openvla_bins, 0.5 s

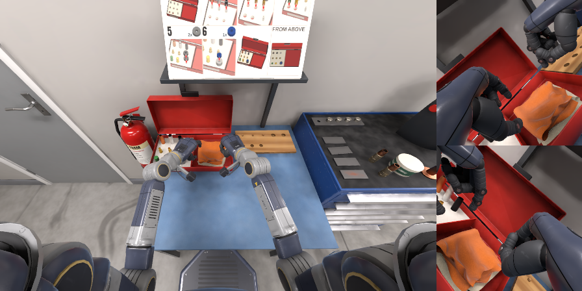R 23 11 738, -23 18 96, -40 -92 8, 0, tips 32 56 85, 18 52 126, 6 44 81, -10 41 78, -25 41 78. L -95 25 725, 22 18 96, -39 92 -8, 23, tips 15 -20 124, 15 -74 126, 7 -44 74, -10 -40 66, -21 -39 59. Base. Head 0 52. Camera 1572, 0 -61 -79

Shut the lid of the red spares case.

121 117 120 133 123 127 0 127 127 127 128 127 128 128 128 127 128 128 125 128 128 125 124 120 124 130 129 127 85 128 133 128 128 123 128 128 128 128 128 128 128 128 128 128 128 128 128 128 128
